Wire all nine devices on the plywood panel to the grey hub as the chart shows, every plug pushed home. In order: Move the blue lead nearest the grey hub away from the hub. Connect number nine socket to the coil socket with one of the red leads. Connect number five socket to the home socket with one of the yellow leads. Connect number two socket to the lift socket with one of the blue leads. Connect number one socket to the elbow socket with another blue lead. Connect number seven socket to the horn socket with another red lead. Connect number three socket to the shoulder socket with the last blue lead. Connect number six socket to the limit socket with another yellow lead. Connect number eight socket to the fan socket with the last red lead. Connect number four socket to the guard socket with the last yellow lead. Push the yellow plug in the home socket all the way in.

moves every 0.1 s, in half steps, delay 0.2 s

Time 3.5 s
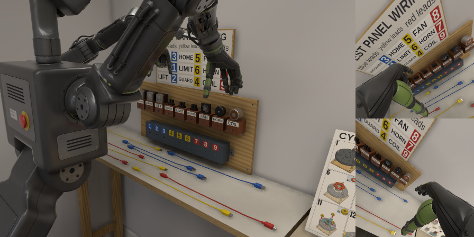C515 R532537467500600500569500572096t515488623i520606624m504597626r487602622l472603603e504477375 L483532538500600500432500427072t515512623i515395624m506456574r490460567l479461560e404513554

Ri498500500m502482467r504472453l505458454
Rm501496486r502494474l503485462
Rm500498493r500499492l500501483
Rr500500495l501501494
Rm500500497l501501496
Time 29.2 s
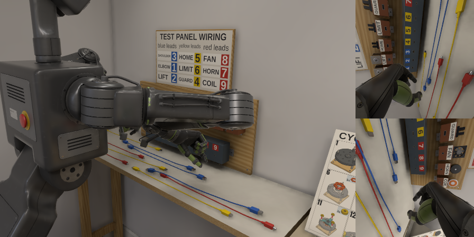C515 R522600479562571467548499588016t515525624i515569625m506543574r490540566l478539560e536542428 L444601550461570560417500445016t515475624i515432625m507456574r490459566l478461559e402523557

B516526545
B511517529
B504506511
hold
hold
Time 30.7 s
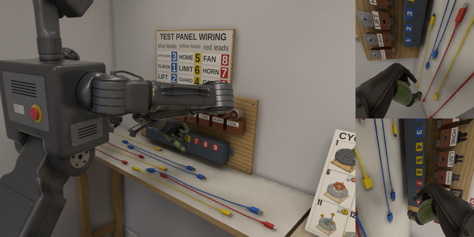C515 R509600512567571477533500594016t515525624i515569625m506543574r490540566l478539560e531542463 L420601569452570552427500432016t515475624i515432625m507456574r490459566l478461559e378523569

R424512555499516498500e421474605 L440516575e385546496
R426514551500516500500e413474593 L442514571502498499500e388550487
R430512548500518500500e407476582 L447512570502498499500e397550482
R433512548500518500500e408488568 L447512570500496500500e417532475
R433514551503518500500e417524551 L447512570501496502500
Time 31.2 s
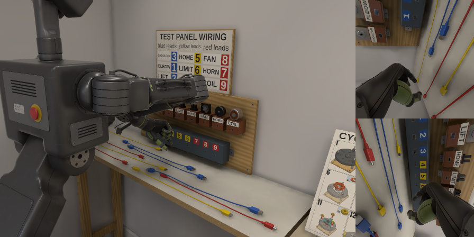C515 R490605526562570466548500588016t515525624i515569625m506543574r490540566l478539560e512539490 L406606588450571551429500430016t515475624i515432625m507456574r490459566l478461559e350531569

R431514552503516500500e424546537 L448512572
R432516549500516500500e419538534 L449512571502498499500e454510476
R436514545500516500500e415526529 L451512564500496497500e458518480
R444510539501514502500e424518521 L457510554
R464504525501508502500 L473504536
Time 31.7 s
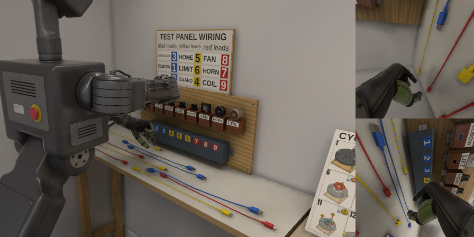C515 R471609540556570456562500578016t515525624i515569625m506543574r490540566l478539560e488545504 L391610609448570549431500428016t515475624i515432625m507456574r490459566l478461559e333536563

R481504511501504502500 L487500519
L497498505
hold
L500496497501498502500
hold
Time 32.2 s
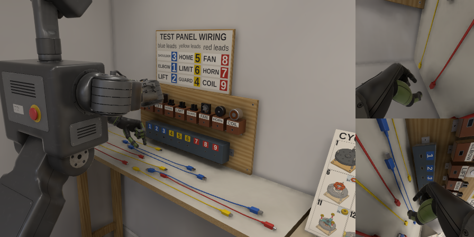C515 R461611547552571451568501573016t515525624i515569625m506543574r490540566l478539560e475548508 L383612618448571548432500427016t515475624i515432625m507456574r490459566l478461559e328538560

L500498497
hold
hold
hold
hold
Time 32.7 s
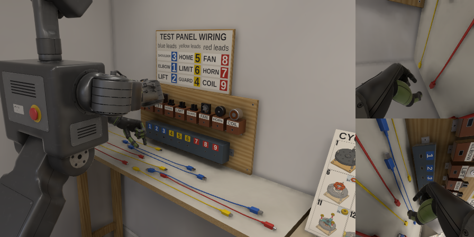C515 R461611547552571452568500573016t515525624i515569625m506543574r490540566l478539560e476548508 L383612618448570548432500426016t515475624i515432625m507456574r490459566l478461559e329538560

hold
R503498497 L505496496
hold
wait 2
R497526497502496499500e493530495 L499524493500502500500
R493550495502494499500e491558489 L500548490
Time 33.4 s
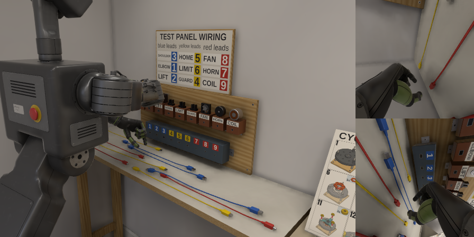C515 R461611547552571452568500573016t515525624i515569625m506543574r490540566l478539560e476548508 L384612618448570548432500426016t515475624i515432625m507456574r490459566l478461559e329538561

R493550495503496500500e490558488 L500548490502502499500
R497538497503496500500e491544489 L499536493
R500528497e492532491 L501526494
R500520497e492524494 L502520496
R500510497 L500508497
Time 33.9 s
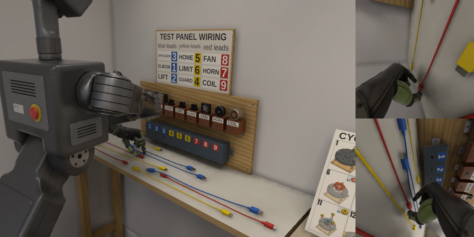C515 R460622547554571454565499576016t515525624i515569625m506543574r490540566l478539560e474559505 L384623617449570549431501427016t515475624i515432625m507456574r490459566l478461559e332541562

hold
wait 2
R500498497t501505500i500496500 L497498497t501496500i500505500
R502496496e500510497 L497496497
Li500505500
Rt501504500i501496500 L500496497t501496500i501505500
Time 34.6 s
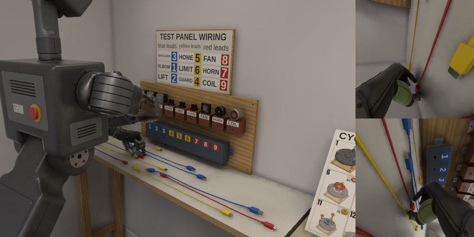C515 R460624547554571455565499576015t514526624i515568625m506543574r490540566l478539560e474562504 L384624616449570549431501427014t514474624i515432625m507456574r490459566l478461559e333543562

Ri501496500 Li501505500
Rt500504500i500496500 L500496497t500497500i500505500
Rt500504500i500496500 Lt500497500i500506500
Rt500504500i500496500 Lt500497500i500506500
Rt500504500i500495500 Lt500496501i501506500
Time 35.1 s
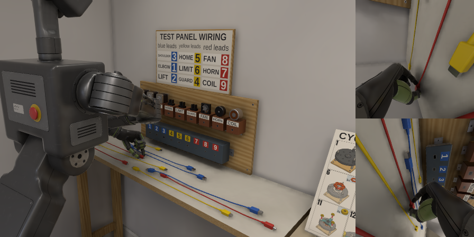C515 R461624546554571455565499576005t515533624i516563625m506543574r490540566l478539560e474563504 L383624616449570549431501427005t515468624i516440626m507456574r490459566l478461559e333542562

R497494497t501500500i500495500 L500492497t500498499i501505498
R495472494t501503499i501496499e499464514 L496470493t501493497i502508496m500500498r500500498l501500498
R497446490t501508497i501493497m500500497r500500497l501501498e505430522 L498446486500502500500t501494497i501506497m500500497r500500497
R510426481500494500500i501495497e528412515 L520436473500506500500i500503499m500500497l501500497
R528416471500488500500i501494498m500500497r500500497l501500497e551410505 L546438464500510500500t501495499i500504499m500500497r500500497
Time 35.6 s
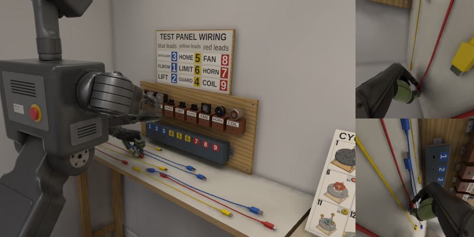C515 R460622546554571455565499576001t515534625i516559626m506544574r490540566l478539560e475560505 L383622616449570549431501427002t515468624i516445626m506456574r490459565l479461559e331541561

R544416466498486501500t500508498i501492498m500500497r500500497l500500498e562416493 L567444455498514501500i501505498m500500497r500500497l500500498
R554414465498484501500t500509497i501491497m500500497r500500497l500500498e568420482 L578448450500518500500t501496499m500500497l500499498
R556412464499482498500t501510497i502490497m500500497r500500497l500500498e568422472 L581450451500520500500m500500497r500499498
R553414464499482498500m500500497r500500497l501501498e564412465 L578454450500520500500i500504499
R553414464497482500500m500500497l500501498e551394458 L577454449500518500500
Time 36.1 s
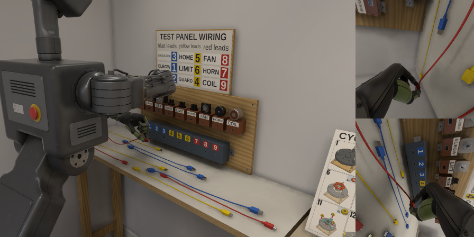C515 R468600540558571462556499583000t515536624i516559625m506544569r490540561l479540556e489536504 L397606606455571555423501436002t515467624i516444625m507456569r490460561l479460555e332536562

R556414464499482498500m500500497r500501497l500501498e552398447 L579456448500518500500
R559418461500482500500e562422433 L582462445499520498500
R562420462498484501500t501509497i500492497m500500497l500501498 L583464444499520498500
R563422463498484501500t501505498i500495498m500501498r499501499 L582470442500520500500
R563424463500484500500t501504499i500497499m500501500r499502500l501500500 L584474441500520500500
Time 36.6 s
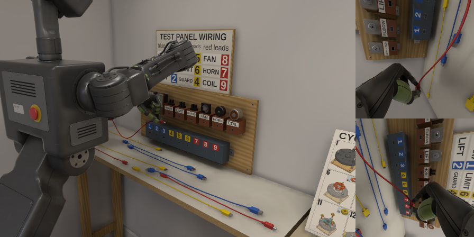C515 R483577531565571473539499592000t515536624i517559625m506544565r491541557l479541553e506511491 L419595593466571562413501451002t515467624i516444626m507456567r490459560l479459554e345532567

R565426462500486500500m500500502r500501501l500499501 L582478439500520500500e577488509
R566430463499486498500m500499503r500500502l500499502 L581484438499522498500e576484504
R567432462499486498500 L580486436499522498500
R566436461500486500500 L578490435500522500500
R566444461500486500500i501495499e537508381 L579494432500522500500
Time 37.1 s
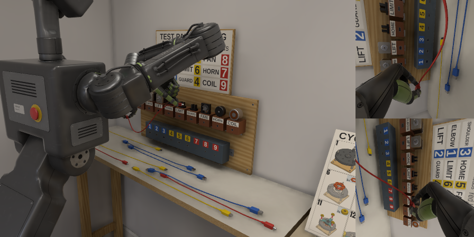C515 R502557521568571483525499597001t515536624i516559625m506544565r490542558l478541553e523500463 L443589577479571567405501469002t515467624i516444626m507456567r490459560l479459554e366529570

R563450460500484500500t501506498i501494498e528518383 L576496429499524498500
R559460459500482500500t501505499i500495498e522530386 L571500426499524498500
R558470457500482500500t501506498i500494498 L567502424500524497500
R555480457500482500500t501507498i501493498m500501499r500501499l501501499 L563506422500526497500e566506479
R552490457500482500500t501508498i501492498m500501498r500501498 L557508419499528498500e563506476
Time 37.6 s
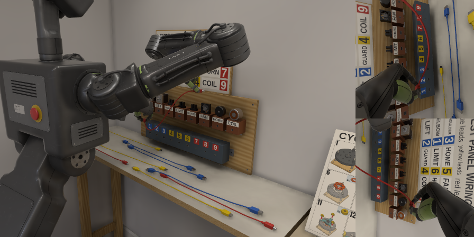C515 R520542511570571493510499599000t515536624i516559625m506544566r490542559l478541553e532503430 L466588559494572569400501491002t515467624i516444626m507456567r490459560l479459554e387529568

R550500453500480500500t502509497i502490497m500501497l500501498 L553510417500528500500e560512476
R545508455499478498500t501508497i501492497 L553514417499528498500t500495499i501506498e559516471
R541524456499478498500t501504499i501496499m500500499 L556522420499530498500e557520471
R541534456500480500500m500499501r500500501l500499501 L561520426499530498500e554520471
R537546457500480500500m500499502 L570520437499530498500t500494498i501506498m500500499l500500499e550514469
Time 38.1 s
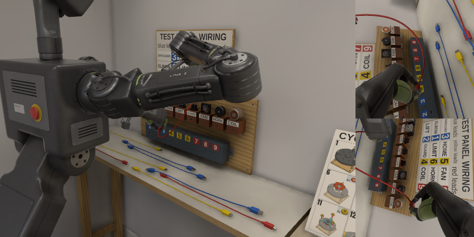C515 R536541499570571507491500600001t515536624i516559625m506545564r490543557l478542552e532521403 L484591536513572568401502516002t515467624i516444626m507456567r490459560l479459554e405532561

R534562459500480500500m500499502r500499502l501499502 L575528446499532498500t500492498i501507498m500499498r500499498e541528468
R529568463500482500500m500500502 L581526456500532497500t500491498i501508497l500499498e531548474
R524578467500484500500 L584528467499530498500t501491498i502510497m500499498r500499498e524576472
R521586469500484500500 L587530477499530498500t501490497i502511496m500500498r500499498l500499498e520584468
R520590471500484500500 L591532484497530497500e522574461
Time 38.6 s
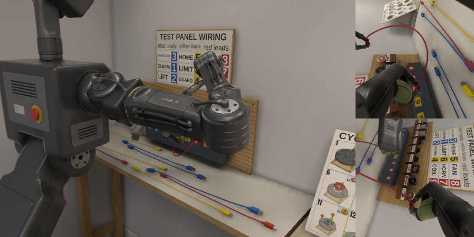C515 R547556487568571519473500596001t515536624i516559626m506544566r490542559l479540553e523541384 L505598519532572562410502544002t515467624i516444625m507455565r490458558l478459553e417540552

R517586473500486500500 L584530488499528498500e530554454
R514574476500488500500 L572524490500524497500m500500499e530540454
R507548484 L549514493499516496500e519528466
R504526492500496500500 L524508498499510498500e513516479
L508500501t502491497i501508497
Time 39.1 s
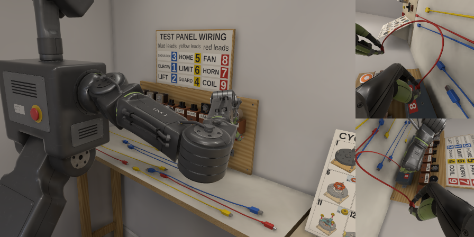C515 R553580480564571528460500592001t515536624i516559626m506544566r490542559l479540554e512550374 L530607513547572551425503566002t515467624i516445625m507455563r490457556l478458551e425557541

R497500500 Lt501495499i500505499
Lt501496499i500504499m500500502r499500501l501501501
Lm500501503r500501502l501501502
hold
Lr500501502
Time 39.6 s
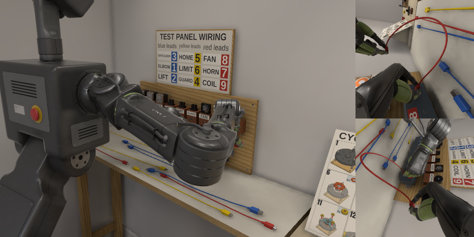C515 R553584479564571529458500591001t515536624i516559626m506544566r490542559l479540554e511550373 L533608513549572548428503569003t515467624i516444626m507455563r490457556l478458551e426558539

hold
hold
R493496501 L496498501
R491496502 L493498504
hold
hold
